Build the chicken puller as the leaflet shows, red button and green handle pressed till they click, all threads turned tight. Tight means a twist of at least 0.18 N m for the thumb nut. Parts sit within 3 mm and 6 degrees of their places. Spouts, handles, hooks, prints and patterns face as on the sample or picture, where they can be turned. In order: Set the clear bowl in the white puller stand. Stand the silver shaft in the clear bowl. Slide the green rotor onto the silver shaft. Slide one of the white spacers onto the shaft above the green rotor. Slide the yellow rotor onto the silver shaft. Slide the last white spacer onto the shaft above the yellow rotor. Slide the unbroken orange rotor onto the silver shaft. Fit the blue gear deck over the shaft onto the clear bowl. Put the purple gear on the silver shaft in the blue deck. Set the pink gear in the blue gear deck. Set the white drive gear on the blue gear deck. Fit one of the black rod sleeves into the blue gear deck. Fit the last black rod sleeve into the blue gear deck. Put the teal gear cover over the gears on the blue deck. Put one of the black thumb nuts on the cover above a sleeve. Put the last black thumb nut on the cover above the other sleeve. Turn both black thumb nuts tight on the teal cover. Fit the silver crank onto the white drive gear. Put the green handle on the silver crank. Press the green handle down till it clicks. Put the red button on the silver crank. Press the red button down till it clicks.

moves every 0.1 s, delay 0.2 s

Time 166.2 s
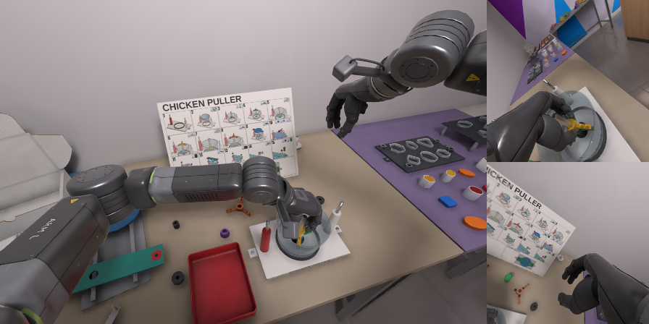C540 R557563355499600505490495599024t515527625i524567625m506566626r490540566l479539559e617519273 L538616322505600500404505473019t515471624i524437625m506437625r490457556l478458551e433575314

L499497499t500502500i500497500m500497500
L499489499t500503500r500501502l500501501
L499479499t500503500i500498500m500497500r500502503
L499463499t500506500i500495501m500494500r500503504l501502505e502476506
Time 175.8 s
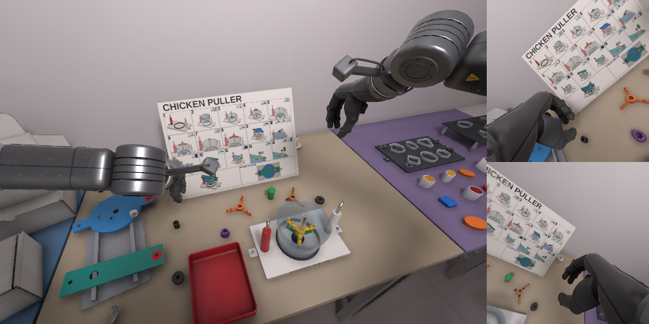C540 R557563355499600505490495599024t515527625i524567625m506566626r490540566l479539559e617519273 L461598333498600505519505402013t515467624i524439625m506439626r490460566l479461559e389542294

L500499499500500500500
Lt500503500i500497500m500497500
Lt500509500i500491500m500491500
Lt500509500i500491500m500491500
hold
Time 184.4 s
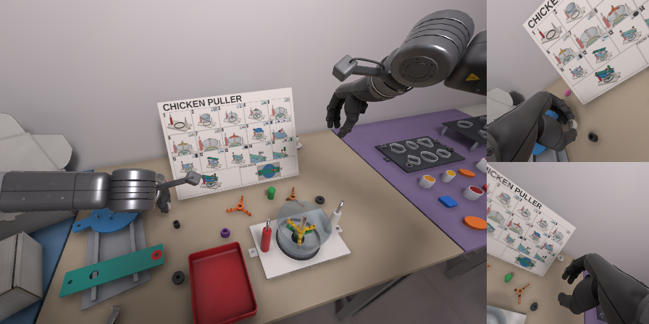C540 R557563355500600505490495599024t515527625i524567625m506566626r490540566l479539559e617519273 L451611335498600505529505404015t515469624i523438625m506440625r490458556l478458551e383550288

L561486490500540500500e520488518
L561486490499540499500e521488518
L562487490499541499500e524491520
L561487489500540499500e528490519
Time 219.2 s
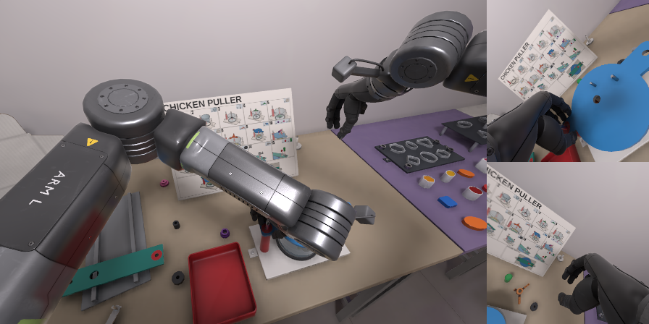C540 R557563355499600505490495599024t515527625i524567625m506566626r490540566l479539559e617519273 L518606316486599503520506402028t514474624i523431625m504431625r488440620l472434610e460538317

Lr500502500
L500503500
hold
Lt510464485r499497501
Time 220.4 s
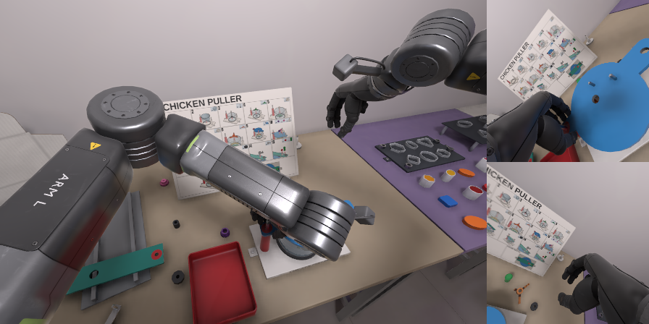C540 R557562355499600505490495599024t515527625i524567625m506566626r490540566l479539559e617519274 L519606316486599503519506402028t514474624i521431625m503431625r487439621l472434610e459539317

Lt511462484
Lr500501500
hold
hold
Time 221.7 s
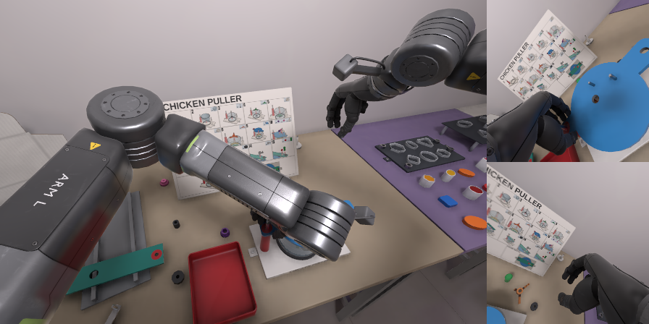C540 R557562355499600505490495599024t515527625i524567625m506566626r490540566l479539559e617519274 L519606316486599503519506402028t514474624i521431625m503431625r487439621l472434610e459539317

L500496499r500501500
L500492500e501491498
L500489499e501485497
L500488499r500499500e502483496
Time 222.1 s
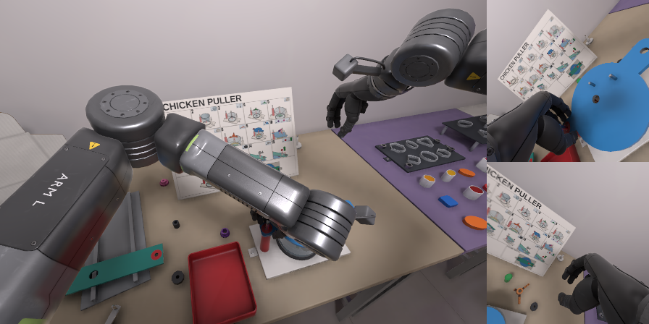C540 R557563355499600505490495599024t515527625i524567625m506566626r490540566l479539559e617519273 L518605316486599503519505402028t515474624i521431625m503432625r487439621l472434610e459538316

L500489499e500486497
L500492500
L500494500r500501500
hold
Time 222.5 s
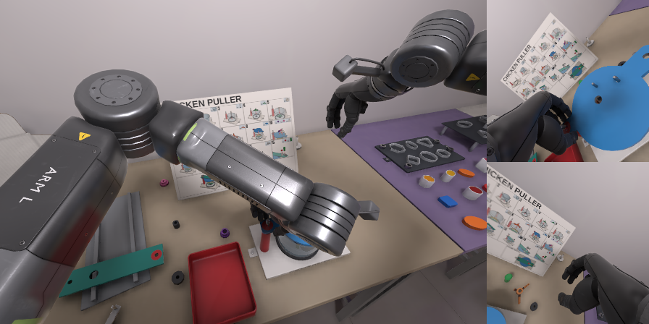C540 R557563355499600505490495599024t515527625i524567625m506566626r490540566l479539559e617519273 L518602316486599503519505402028t515474624i521431625m503432624r487438621l472434610e459533315

hold
Lt509462483r500499500
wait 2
R499503497500507500500t500495500i500504501m500505500 L499500500500499497500r500501500
R499508495500515501500t500490500i500510501m500511500 L498503500501499496500
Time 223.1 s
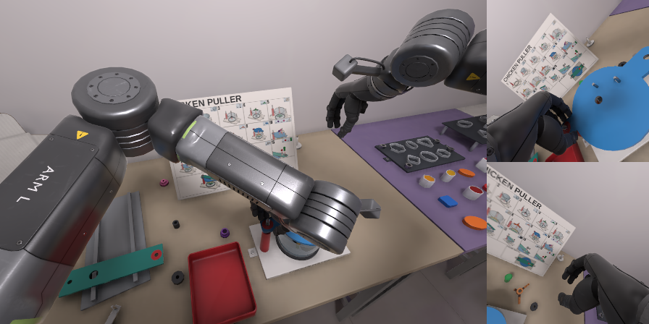C540 R557563355499600505490495599024t515527625i524567625m506566626r490540566l479539559e617519273 L518601316486599503519505402028t515474624i521431625m503432624r487438621l472434610e459533315

R498511490501524502500t500489500i500511500m500511500 L498505500501499495500
R499512486501532502500 L498506499501499495500r500499500
R499510485501537502500 L498505499501499495500
R499509485501539502500 L498504499500499496500
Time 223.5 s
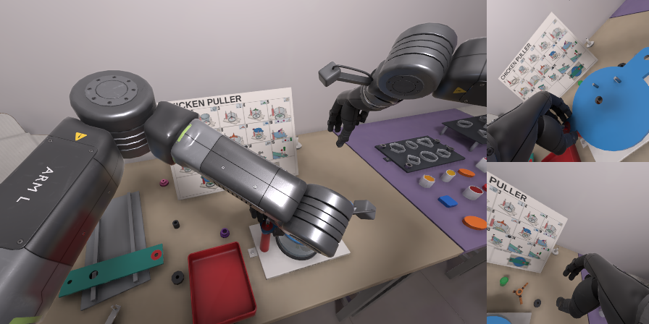C540 R557566352499600506516494599044t515518625i524576626m506577626r490540566l479539559e615518274 L518603316490599503519505402028t515474624i521431625m503432624r487439621l472434610e457534316

R498508485502539502500e475485515 L499502500
R498507485502538501500 L499501500r501502499
R499506486502538501500 L499500500501499499500
R499505486502538501500
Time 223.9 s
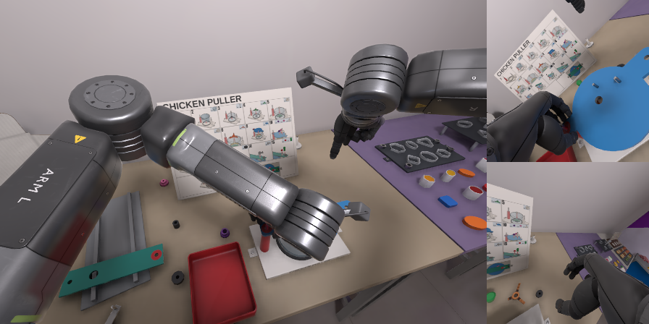C540 R557571346499600509565494575048t515516625i524578625m506578626r490540566l479539559e608513279 L518605316494600504520505402028t515474624i521431625m503432624r487438621l472434610e456536316

R498505487502538501500e472495517
R498506487502539500500e467488513
R498505487502538500500e468488510
R498504487502538500500e469489508
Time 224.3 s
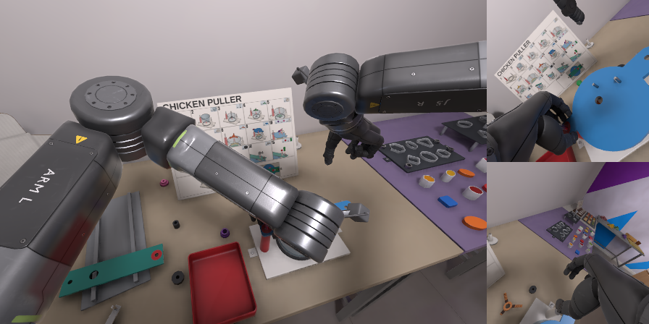C540 R557574341504599511595493529048t515516625i524578625m506578626r490540566l479539559e596510286 L518605316495600504520505402028t515474624i521431625m503432624r488440620l472434610e456536316

R498505487502539499500e473494509
R499505487503539499500e479501510
R499506487502537498500
R499506487502537498500
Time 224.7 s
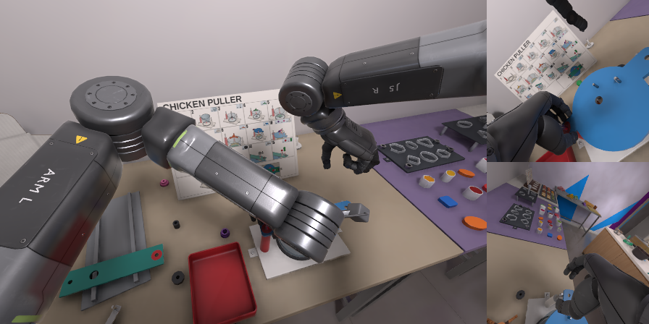C540 R557576336511599511596492473048t515516625i524578625m506578626r490540566l479539559e584506290 L518605316495600504520505402028t515474624i521431625m504432624r488440620l472434610e456536316

R498506486502538498500
R499507486502538498500
R499508485501538498500
R499510485501537498500
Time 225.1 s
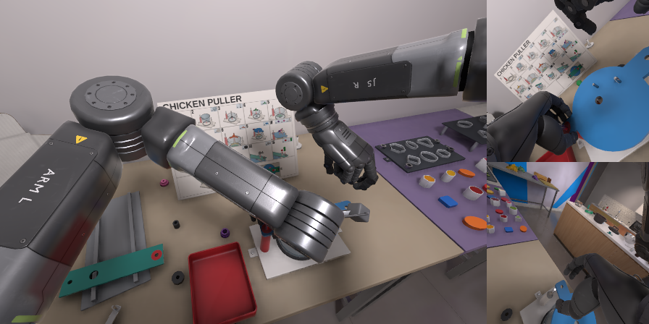C540 R557579330518598506567492427048t515516625i524578625m506578626r490540566l479539559e580509294 L518605316495600504520505402028t515474624i521431625m504432624r488440620l472434610e456536316

R500515487500533498500
R500519490500526498500
R499520494500515499500
R499517497500506500500
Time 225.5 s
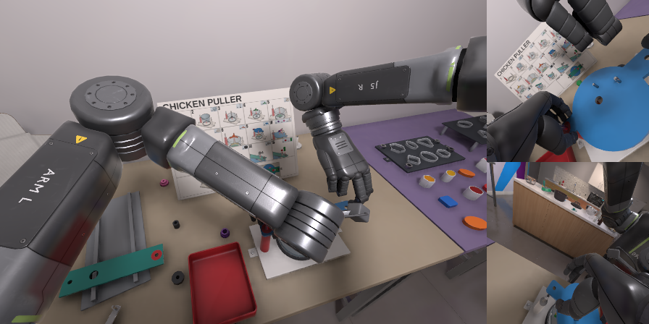C540 R557584324522597496523491403048t515516625i524578625m506578626r490540566l479539559e582513296 L518605316495600504520505402028t515474624i521431625m504432624r488440620l472434610e456536316

R499510499
R500504499
R499501499
hold
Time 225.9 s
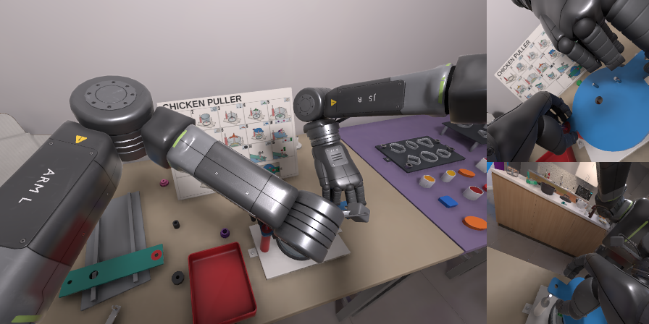C540 R557591323522597494514490401048t515516625i524578625m506578626r490540566l479539559e583517297 L518605316495600504520505402028t515474624i521431625m504432624r488440620l472434610e456536316

hold
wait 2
R500504501
R501509502
R502512501
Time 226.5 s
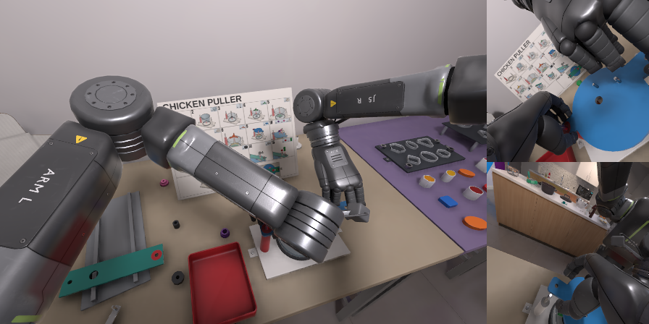C540 R557591323522597494514491401048t515516625i524578625m506578626r490540566l479539559e583518297 L518605316495600504520505402028t515474624i521431625m504432624r488440620l472434610e456536316

R501510499
R501507499
R500504499
hold
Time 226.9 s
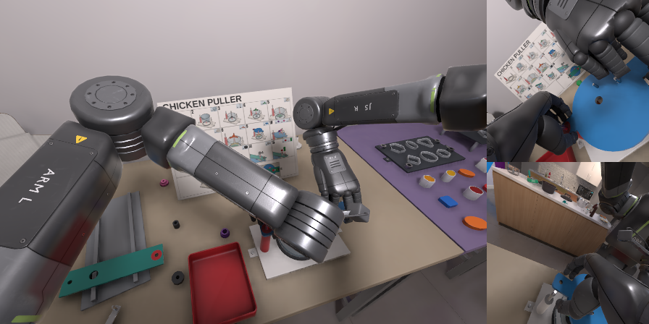C540 R558596324522597494514490401048t515516625i524578625m506578626r490540566l479539559e584520299 L518605316495600504520505402028t515474624i521431625m504432624r488440620l472434610e456536316

R500500499
Rt500503500i500497500m500497500
Rt501505499i500498500m500498499
R499498498t501510499i499496500m500495499r500500498l500500498 Li499525491m501510497
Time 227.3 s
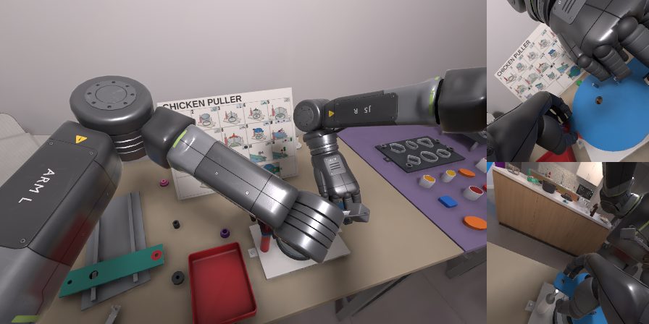C540 R558597324522597494514491401048t515516625i524578625m506578626r490540566l479539559e584521299 L518605316495600504520505402028t515474624i521431625m504432624r488440620l472434610e456536316

Rt500503500i500496500m500497500r499500500l500499500
R499498497t500502500i500498500m500498500l500499500
Rt500505499i500496499m500496499r500501499l500500499
R499499498t501514497i499492499m500491498r500500497l501500497
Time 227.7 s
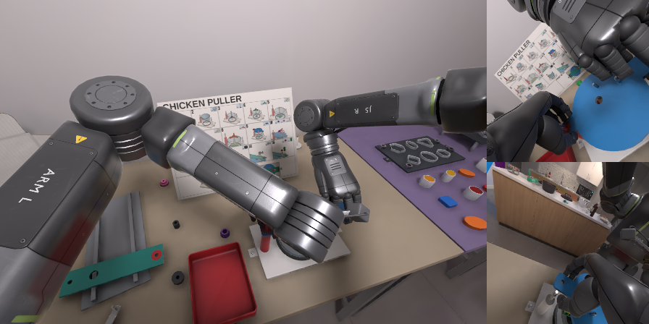C540 R558597324522597494514491401037t515523624i524574625m506574625r490540565l479539559e584521299 L518605316495600504520505402028t515474624i521431625m504432624r488440620l472434610e456536316

Rt501511498i499493499m500493498r500500497l501501497
Rt501513497i499493499m500492498r500500497l501501497
Rr500500497
Rt501515497i500492499m499492498l500500498 L500498499500500499500
Rr500501497l500500498
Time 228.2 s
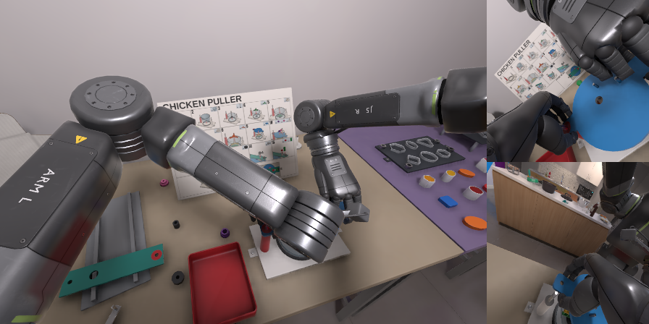C540 R558597323522597494514491401031t516526624i523571625m507571625r490540562l479540556e584521299 L518605316495600504520505402028t515474624i521431625m504432624r488440620l472434610e456536316

Rt501515496m500491498l500500498
hold
Rr500501498l500501498
R500498499 L500497500
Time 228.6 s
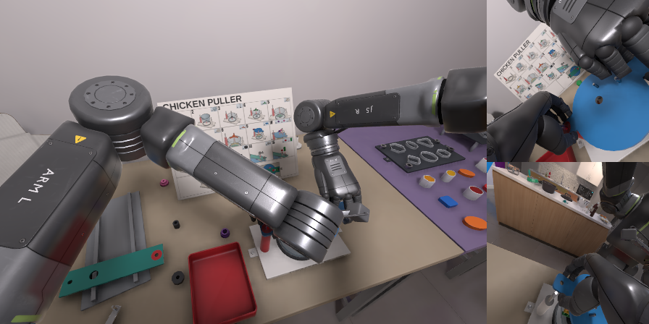C540 R558597323522597494514491401030t516526624i524571626m506571625r490541559l479540553e584521298 L518605316495600504519505402028t515474624i521431625m504432624r488440620l472434610e456536316

R500496499 L500495500499500499500
R500495500500499501500i499492498r499501499l500501499 L500493500499499500500
R500495502500498502500 L500492499500497502500
R500497504501496504500 L501491499501495504500
R500498506501495505500 L501491500501494504500
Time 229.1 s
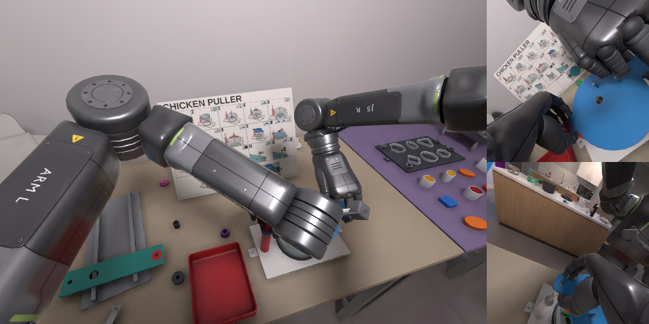C540 R558596323522597494515491402030t516526624i524570625m507571625r490542557l478541551e585520298 L518604316495600503519504402028t515474624i521431625m504432624r488440620l472434610e455535316

R500499506501494505500 L501491500501493504500
R499499506501494504500 L501492500501494504500e512502498
R499499505501496503500 L501494499501495503500e508506500
R499499503501498502500 L501496499501496502500e506510501
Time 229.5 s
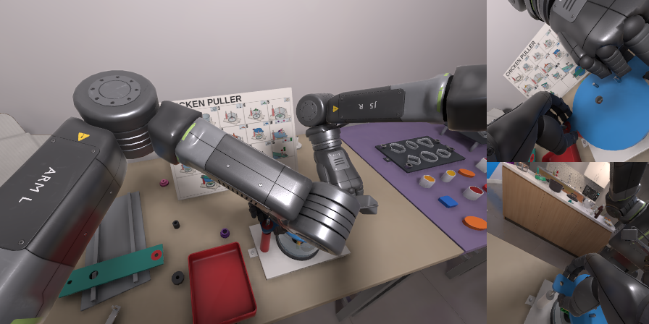C540 R558595326516599496522493403030t516525624i524570625m507570625r489542556l478542551e585520298 L518601316488599504526507404028t515474624i522431625m504432624r488440620l472434610e460533315

hold
R500499499500499501500 L500498499
hold
R499499499500500500500
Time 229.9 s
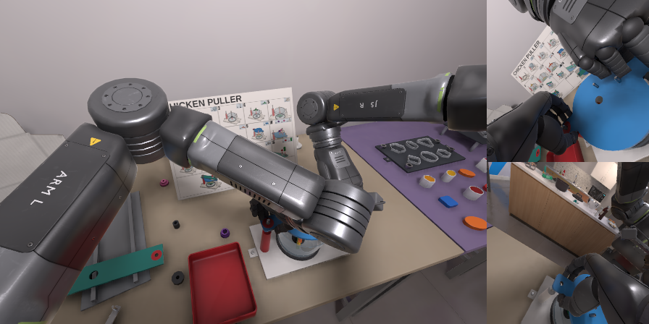C540 R558596328512599498526495404030t516525624i524570625m507570625r489542556l478542551e586521298 L519600316484599504531509405028t515474624i522431625m504432624r488440620l472434610e462536315

R499499499
hold
Lm500509498
R500500497 L500499499501500500500
R500500497501501501500 L500499499501501501500
R500501498
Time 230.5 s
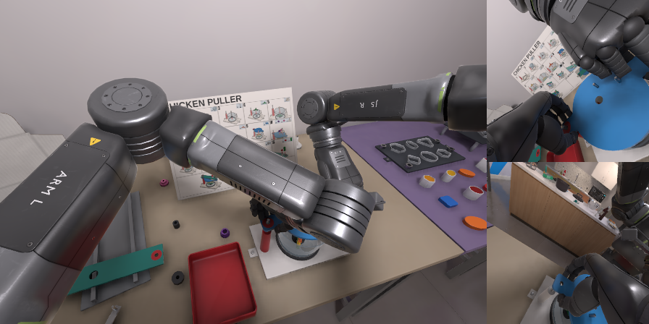C540 R558595328512599498527495404030t516525624i524570625m507570625r489542556l478542551e586521298 L519599316484599504530509405028t515474624i522431625m504432624r488440620l472434610e462536315

R500501499500500502500 L500498499500499501500
R500501499 L500499499500499501500
R500501499499500501500 Lt509463484
R500501499500500501500 L500499500499500501500
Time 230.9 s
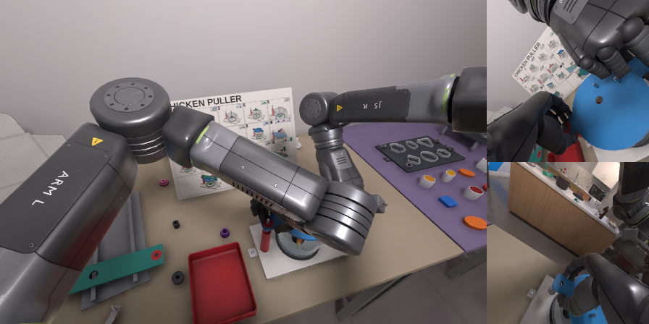C540 R558596327510600498526496404030t516525624i524570625m507570625r489542556l478542551e587521298 L519599316482598505529510405028t515474624i521431625m504432625r488440620l472434610e463536315

R500501499500500501500
R500500499500500501500 L500498499500499500500
hold
hold
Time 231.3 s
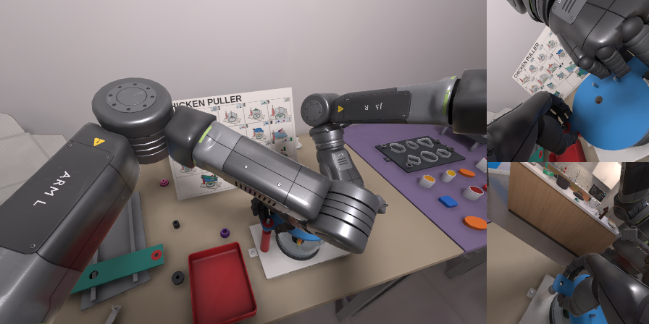C540 R558597327508600497526495404030t516525624i524570625m507570625r489542556l478542551e588522298 L519600316480598504529510405028t515474624i521431625m504432625r488440620l472434610e464536315

hold
R500501499500500502500 L500499500500500501500
R500504498500500503500 L500499500500500503500
R500505499500500503500 L500500499500499503500
R499504499500500503500 L500500499500499503500
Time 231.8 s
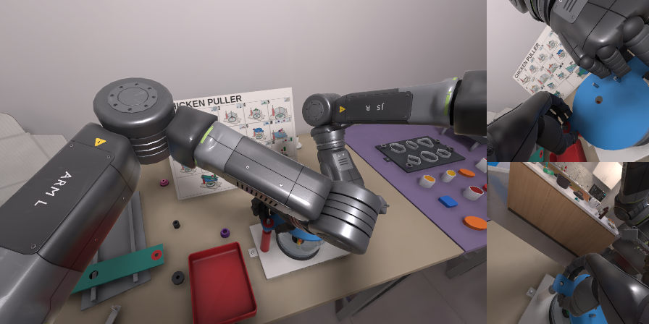C540 R559598328506600497526496404030t515525624i524570625m507570625r489542556l478542551e589522297 L519600316479598504529510405028t515474624i521431625m504432624r488440620l472434610e465536315

R499503498
R499501497500501501500 L499499499500500501500
R499501499499500501500
R499501500 L499499500500499500500
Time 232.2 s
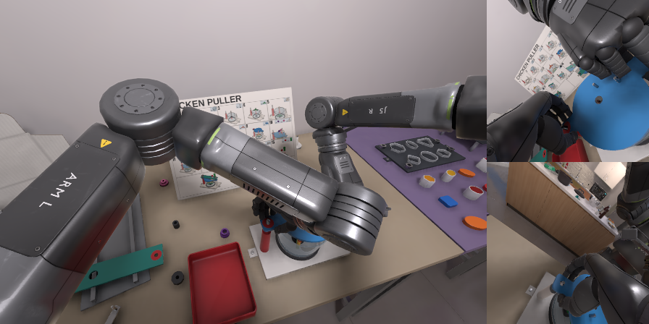C540 R558600327503600497526497404030t516525624i524570625m507570625r489542556l478542551e590524297 L519600316475597504528511405028t515474624i521431625m504432625r488440620l472434610e466536314

R499502499t502517496i499494499m499493498r500501499 L499500500
L499500499500499500500
R499501498 L499500499
hold
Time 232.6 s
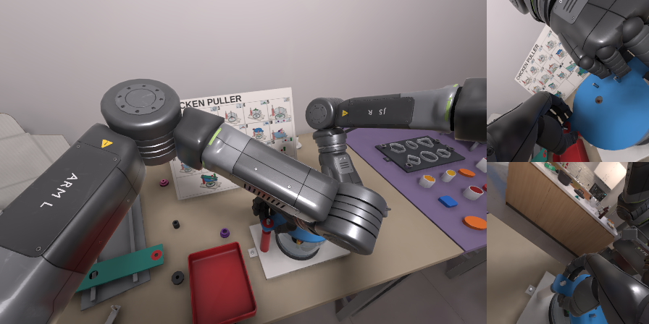C540 R558601327502600496526496404030t516525624i524570625m507570625r490543556l478542551e590525298 L519600316474596503528511405028t515474624i521431625m504432625r488440620l472434610e467536314

hold
R499498499500500501500
hold
hold
R498501499501500499500 L499501499
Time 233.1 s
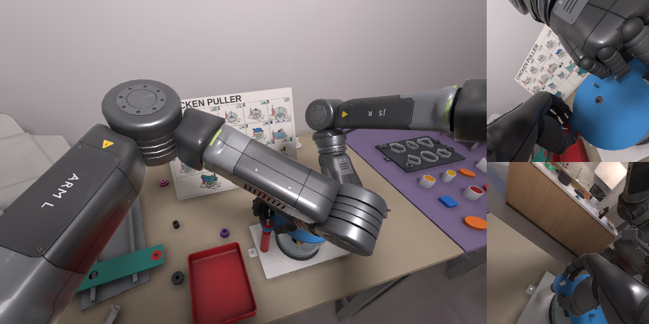C540 R558601327501600496527496404030t516525624i524570625m506570625r490543556l478542550e590525297 L519600316474596503528511405028t515474624i521431625m504432625r488440620l472434610e467536314

R498502499 L499503499
R498503499 L498504499
R499504499 L499504500501499499500
R499507499 L499506500
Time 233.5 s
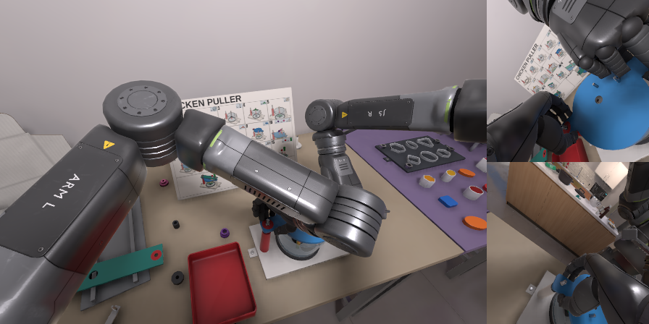C540 R558602327502600497527497404030t516525624i524570625m506570625r490543556l478542550e590525298 L519601316473596503528511405028t515474624i521431625m504432625r488440620l472434610e467537314

R499508498 L499507499e499512503
R499507498 L499507499e498516503
R499506499 L499506499e500515502
R499505499e497502502 L499504499
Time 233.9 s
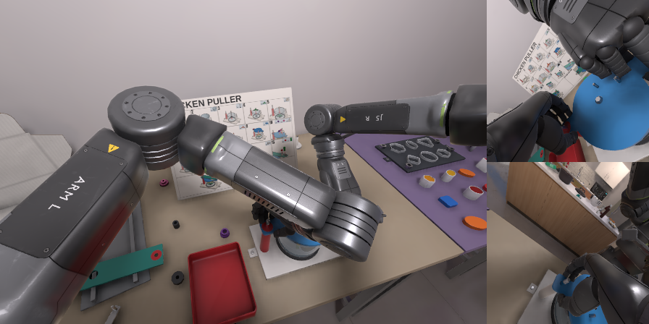C540 R558605327501600497527497404030t516525624i524570625m506570625r490543556l478542550e590527298 L519605316474596504528511405028t515474624i521431625m504432625r488440620l472434610e467540315

R499502499 L499502499
R499499499
hold
hold
